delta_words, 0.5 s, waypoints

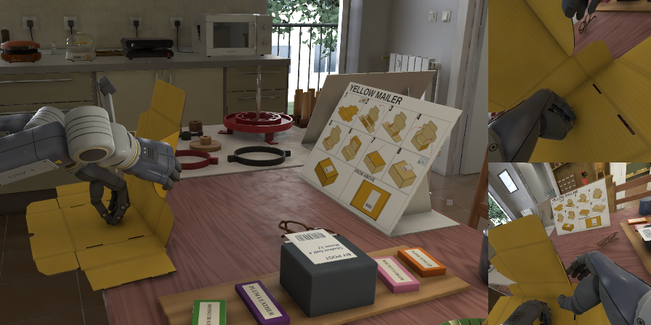R -183 305 947, -30 57 76, 95 8 30, 43, tips 15 18 124, 21 75 125, 4 76 125, -13 77 122, -28 79 109. L -285 451 1029, -2 100 -2, -90 -3 -43, 0, tips 14 -48 121, 22 -54 124, 4 -55 123, -12 -56 121, -28 -58 109. Base. Camera 1219, 0 30 96, 100 -1 0

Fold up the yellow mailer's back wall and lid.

R down 2 tipaway 0 close 1t500500500i500498500m500500500r500500500l500500500 L left 2 down 10 tipaway 0t502500500i500501500m500500500r500500500l500500500 B500500500
